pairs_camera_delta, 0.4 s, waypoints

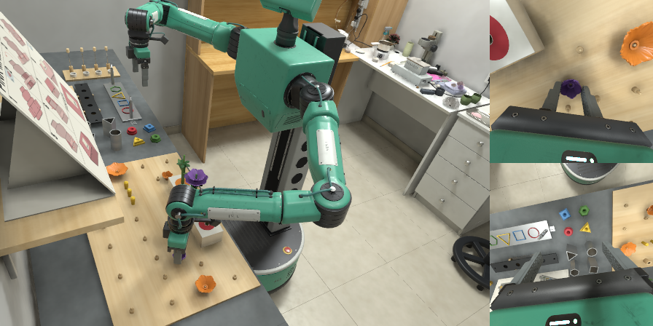R -397 -331 1382, -15 78 61, 48 60 -64, 110. L -189 261 1050, -14 77 62, -6 62 -78, 38. Base. Camera 922, 15 -77 -62

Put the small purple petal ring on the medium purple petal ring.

R: position x=+0 y=+0 z=+0 | L: position x=+19 y=-116 z=-54 rotation rx=-0.2 ry=+0.7 rz=+0.8 grip=-1 | base forward=+0 left=+0 turn_left=+0.0
